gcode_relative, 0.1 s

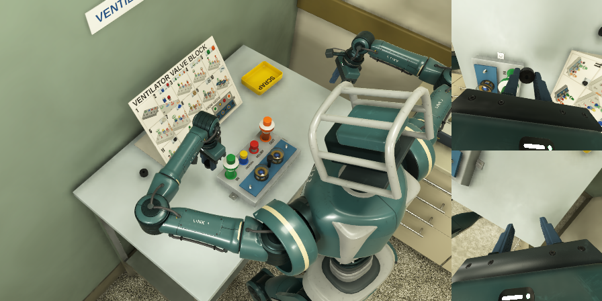R 439 -399 152, 13 21 -97, 86 -50 0, 53. L 439 166 146, 1 -1 -100, 98 20 1, 29. Base. Camera -213 564 1299, 47 -33 -82, -59 -81 -1

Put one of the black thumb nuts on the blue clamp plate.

T2 G91 G1 X-19.5 Y-10.4 Z4.1 A-1.0 B-0.3 C0.8 S18.8
